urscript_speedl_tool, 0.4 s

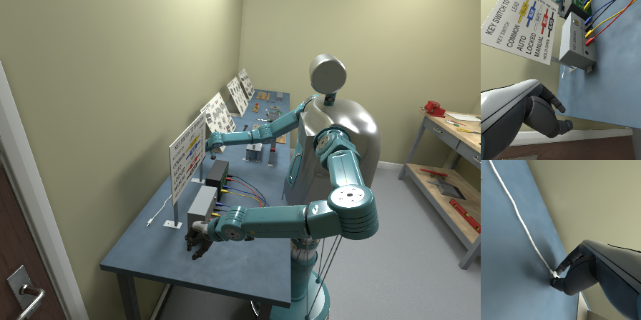R -190 754 1353, -1 90 43, -99 -6 11, 1, tips 15 35 124, 17 57 125, 7 44 67. L -97 637 566, -39 90 -19, 57 7 -82, 9, tips 15 -29 124, 16 -65 125, 6 -43 74. Base. Camera 770, 4 48 88, 100 -8 0

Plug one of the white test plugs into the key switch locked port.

speedl(in_tool([-0.027, 0.003, -0.049, -0.10, 0.01, 0.02]), a=5) # right
rq_move(255) # right
set_thumb([0.000, 0.000, 0.000]) # right
set_index([-0.002, -0.002, -0.001]) # right
set_middle([0.000, 0.000, -0.005]) # right
speedl(in_tool([0.000, 0.000, 0.000, 0.00, 0.00, 0.00]), a=5) # left
rq_move(230) # left
set_thumb([0.000, 0.000, 0.000]) # left
set_index([0.000, 0.000, 0.000]) # left
set_middle([0.000, 0.000, 0.000]) # left
set_base([0.000, 0.000, 0.000])
